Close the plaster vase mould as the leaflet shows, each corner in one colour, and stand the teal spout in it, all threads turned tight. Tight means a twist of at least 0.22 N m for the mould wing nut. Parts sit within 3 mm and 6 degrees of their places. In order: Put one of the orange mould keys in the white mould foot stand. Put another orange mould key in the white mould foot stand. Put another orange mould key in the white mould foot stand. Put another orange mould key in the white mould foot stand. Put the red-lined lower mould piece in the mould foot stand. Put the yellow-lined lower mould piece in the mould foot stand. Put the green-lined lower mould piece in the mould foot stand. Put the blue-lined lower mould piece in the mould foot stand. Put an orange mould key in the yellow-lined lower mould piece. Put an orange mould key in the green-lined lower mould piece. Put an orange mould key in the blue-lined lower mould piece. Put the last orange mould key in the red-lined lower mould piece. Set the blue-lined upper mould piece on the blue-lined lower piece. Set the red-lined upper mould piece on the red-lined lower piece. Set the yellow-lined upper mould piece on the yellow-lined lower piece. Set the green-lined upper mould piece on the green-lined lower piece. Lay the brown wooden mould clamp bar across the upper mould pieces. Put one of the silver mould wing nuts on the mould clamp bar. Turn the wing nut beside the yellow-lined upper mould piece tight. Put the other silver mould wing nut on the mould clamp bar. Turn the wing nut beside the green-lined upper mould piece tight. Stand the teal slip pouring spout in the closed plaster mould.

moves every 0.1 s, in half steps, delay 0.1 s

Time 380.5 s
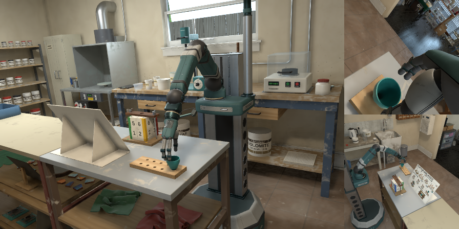C515 R489612504498600502461501408073t515503625i524591626m506591625e530514599

hold
R504504500500498500500
R507510499
R504518500
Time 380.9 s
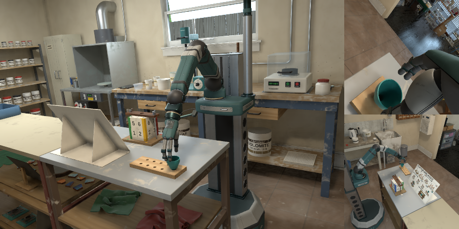C515 R490613503498600502462501408073t515503625i524591626m506591625e530514599

R500524500
R500524500
R500522500
R500514500
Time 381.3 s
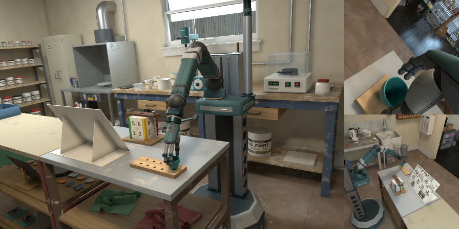C515 R491617503498600502462501407073t515503625i524591626m506591625e530516597

hold
hold
Rt500504500i500496500m500495500
hold
Ri500496500m500495500
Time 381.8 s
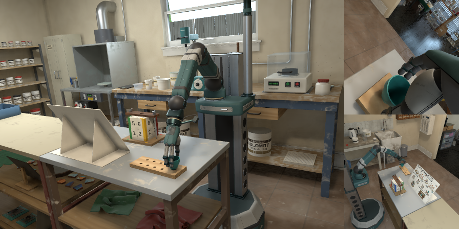C515 R491619503498600502462501407071t515504625i524590626m506590625e530517597

Rt500503500i500495500m500495500
Rt500503500m500495500
Rt500503500i500495500m500495500
Rt500503500i500495500m500495500
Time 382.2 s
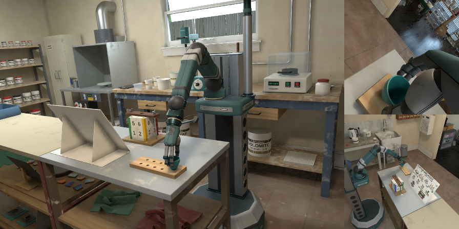C515 R491619503498600502462501407062t515507625i524584626m506584625e530517597

Rt500503500i500495500m500495500
Rt500504500i500495500m500495500
Rt500499500i500495500m500501500
Ri500495500
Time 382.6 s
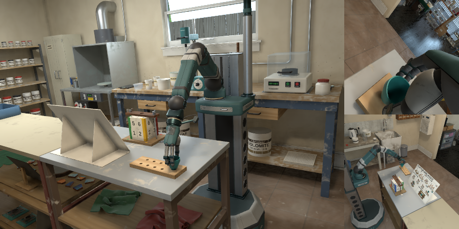C515 R491619503498600502462501407053t515510625i524578626m506578625e530517597

Rt500503500i499499500m500498500
Rt500509499i499498499m500495499
Rt501513499i499496499m500493499
hold
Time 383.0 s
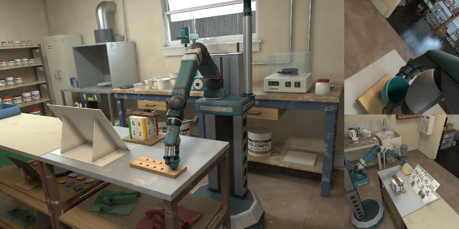C515 R491619503498600502462501407053t515509625i524577626m506578625e530517597

Rt500511499i500494499m500493498
hold
hold
R500480500
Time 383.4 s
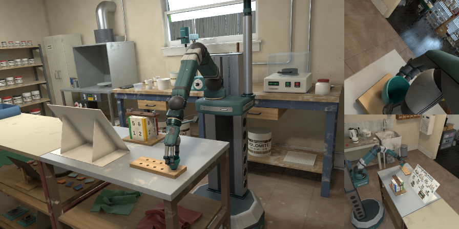C515 R491619503498600502462501407051t516511624i524576625m506577625e530517597

R499460502
R496460511500502500500
R488468521500504500500
R471470541500508500500
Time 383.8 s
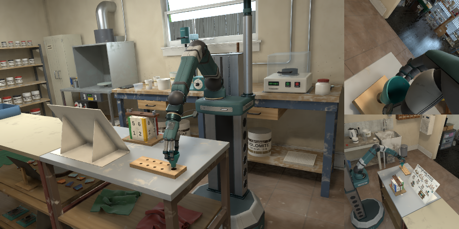C515 R490613504498600502462501408051t516511624i524576625m506577625e530514599

R454466559500512500500
R446464573500514500500
R443464578500514500500
R441464582500516500500
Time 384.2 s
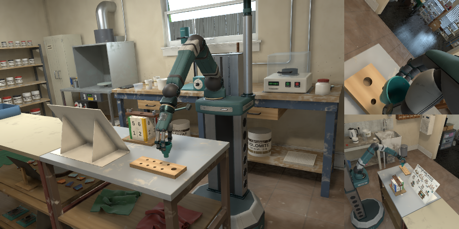C515 R483607514498600501456500410051t516511624i524576625m506577625e529506607

R442464585503516499500
R446464587503516499500
R449464589500516500500
R453466590500518500500
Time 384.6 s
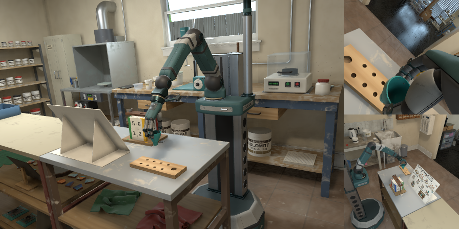C515 R470598534498600502444500417051t516511624i524576625m506577625e528498619

R456468592500518500500
R459468596503518499500
R462468598503518499500
R467470598502518501500
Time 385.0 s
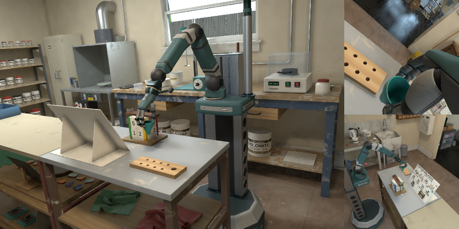C515 R461591553498600502433500426051t516511624i524576625m506577625e530491630

R470470600502518501500
R474470602502518501500
R476472603500520500500
R476474603501520498500
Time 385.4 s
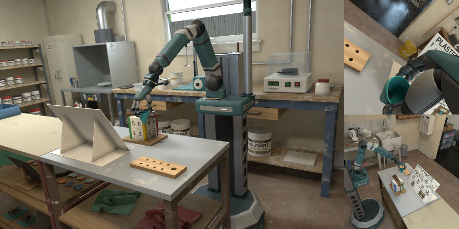C515 R456585572498600502425500434051t516511624i524576625m506577625e535486642

R477474604503520499500
R479474605502522501500
R482476604500522500500
R484484596503520499500
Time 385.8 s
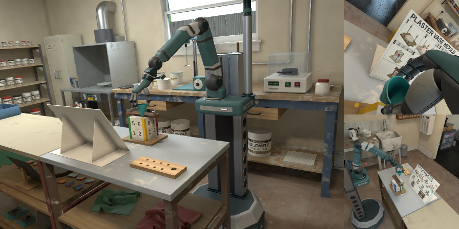C515 R451579596499600502414500448051t516511624i524576625m506577625e542483651

R484492583503516499500
R490506556502512501500
R494518531500506500500
R497516514
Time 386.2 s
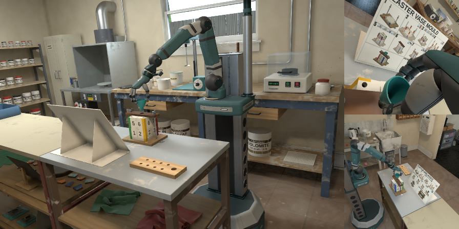C515 R449577611499600502409500459051t516511624i524576625m506577625e546482655

hold
hold
R499498502500500500500
hold
hold
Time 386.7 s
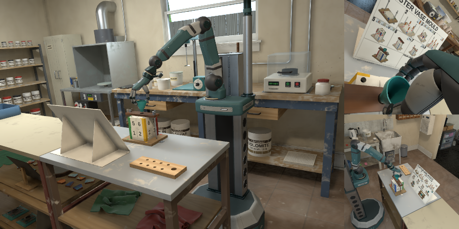C515 R449579614499600503408501460051t516511624i524576625m506577625e545482655

R496506500502500496500
R491512500504498493500
R493512501
R497508501501500498500
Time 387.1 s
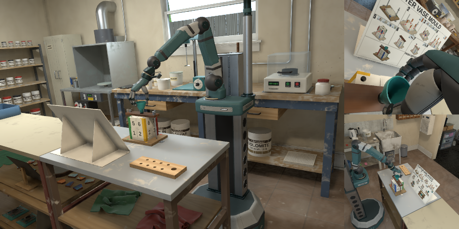C515 R448581614502600505408504460051t516511624i524576625m506577625e543483654

R502506501
R500508500
hold
hold
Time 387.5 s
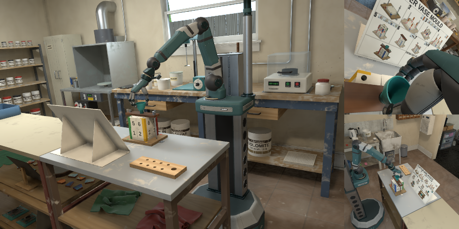C515 R448582614503600505408504460051t516511624i524576625m506577625e542483654

R500492500
R500484500
R500486500
hold
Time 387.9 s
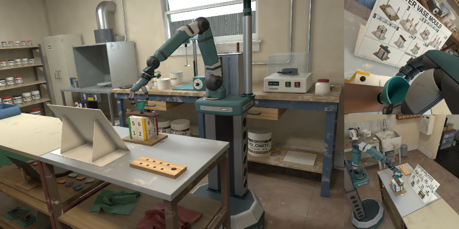C515 R448580614503600505408504460051t516511624i524576625m506577625e543483654

hold
R500500500
hold
R500506500
R498512499
R498510499
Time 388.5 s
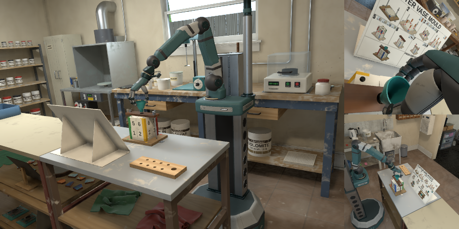C515 R448580614503600505408504460051t516511624i524576625m506577625e543483654

R500508500
R500508500
R500508500
hold
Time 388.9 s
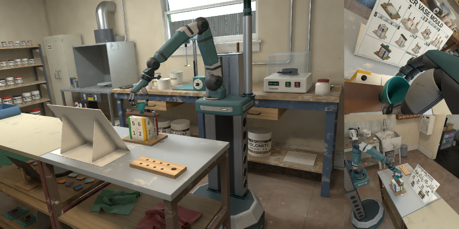C515 R448582614503600505408504460051t516511624i524576625m506577625e542483653

hold
hold
R500508500
R500516500
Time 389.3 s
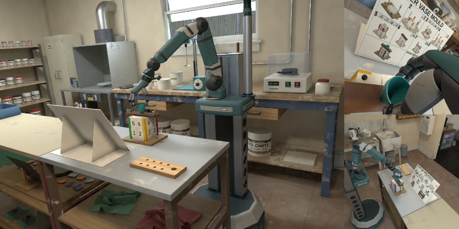C515 R448583614503600505408504460051t516511624i524576625m506577625e541483653

R500518500
R500516500
R500510500
R500504500
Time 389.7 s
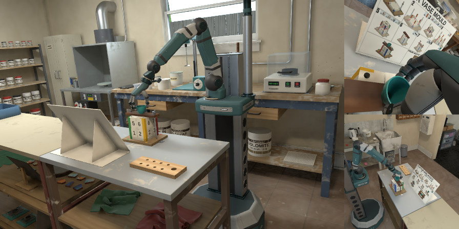C515 R448587614503600505408504460051t516511624i524576625m506577625e539484653

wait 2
Rt499510500i500496500m500496500
Rt500504500i500498500m500498500
Rt500499500i500501500m500501500
Rt500497500i500503500m500503500
